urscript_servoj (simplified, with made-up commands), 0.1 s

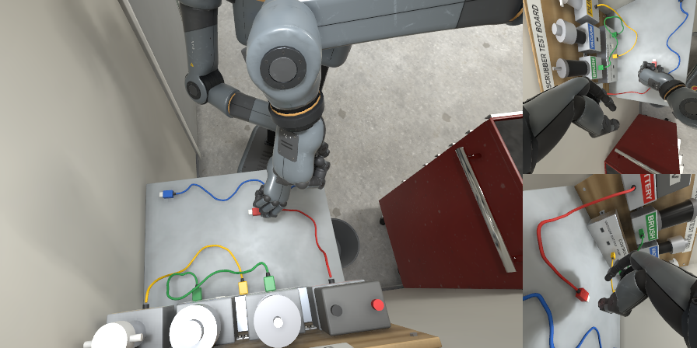R joints 23 6 -66 103 -33 -97 38, 467 47 83, 31 -45 -83, 93 32 18, 22, tips 17 20 124, 26 73 125, 6 44 75, -13 40 67. L joints 129 66 -99 121 111 -94 49, 446 137 363, -39 53 -76, -84 13 52, 6, tips 17 -30 124, 25 -63 125, 6 -43 75, -13 -40 67. Torso joints 724. Base. Camera 656 113 792, -35 -12 -93, -32 95 -1
right: servoj([0.3938, 0.1002, -1.1450, 1.8047, -0.5839, -1.7011, 0.6589])
right: rq_move(197)
right: set_thumb([0.017, 0.020, 0.124])
right: set_index([0.026, 0.073, 0.125])
right: set_middle([0.006, 0.044, 0.075])
right: set_ring([-0.013, 0.040, 0.067])
left: servoj([2.2551, 1.1437, -1.7224, 2.1136, 1.9342, -1.6453, 0.8473])
left: rq_move(238)
left: set_thumb([0.017, -0.030, 0.124])
left: set_index([0.025, -0.063, 0.125])
left: set_middle([0.006, -0.043, 0.075])
left: set_ring([-0.013, -0.040, 0.067])
set_torso([0.724])
set_base([0.000, 0.000, 0.0000])

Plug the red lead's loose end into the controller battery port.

right: servoj([0.3921, 0.0365, -1.1655, 1.6739, -0.6401, -1.7482, 0.6807])
right: set_index([0.026, 0.072, 0.125])
left: servoj([2.2556, 1.1443, -1.7222, 2.1154, 1.9344, -1.6450, 0.8487])
left: set_thumb([0.016, -0.029, 0.124])
left: set_middle([0.006, -0.044, 0.074])
set_base([0.000, 0.000, -0.0002])
